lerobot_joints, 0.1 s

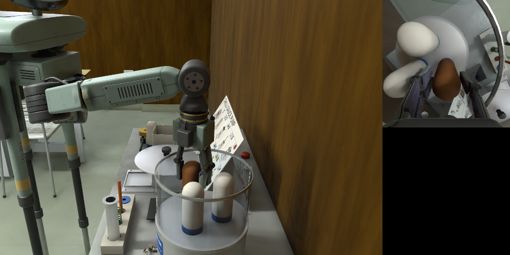R joints 66 111 -83 76 -72 101 -62, 743 -246 244, 0 0 -100, -97 26 0, 56. Torso joints 619. Base. Camera 930 -914 670, -25 88 -39, 96 28 2
{"j1.pos": 66.1, "j2.pos": 110.6, "j3.pos": -82.9, "j4.pos": 76.2, "j5.pos": -71.6, "j6.pos": 101.5, "j7.pos": -61.7, "grip.pos": 47, "t1.pos": 618.9, "forward.pos": 0.0, "left.pos": 0.0, "turn_left.pos": 0.0}

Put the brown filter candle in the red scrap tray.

{"j1.pos": 66.1, "j2.pos": 110.6, "j3.pos": -82.9, "j4.pos": 76.2, "j5.pos": -71.6, "j6.pos": 101.5, "j7.pos": -61.8, "grip.pos": 33, "t1.pos": 618.9, "forward.pos": 0.0, "left.pos": -0.1, "turn_left.pos": 0.0}
